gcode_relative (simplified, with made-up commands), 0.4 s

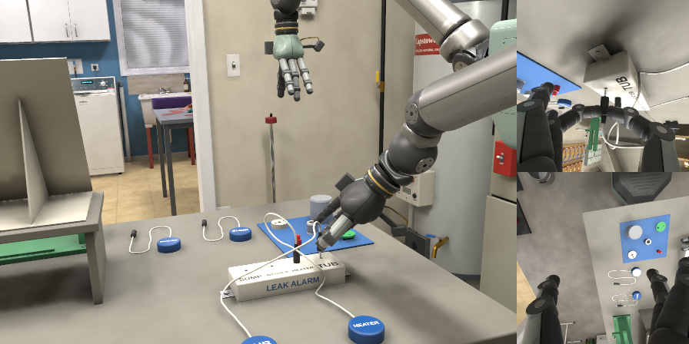R 520 -396 315, 0 0 -100, 0 100 0, 126, tips 0 -76 145, 23 103 129, 0 74 147, -23 103 129. L 584 8 67, 56 -36 -74, 52 85 -2, 6, tips 0 14 129, 23 -78 145, 0 -9 131, -23 -77 145. Base. Camera 856 758 391, -20 -95 -23, -97 22 -4

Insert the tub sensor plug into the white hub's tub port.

T2 G91 G1 X0.1 Y0.0 Z-5.0 A-0.3 B-0.3 C0.0 S0.0
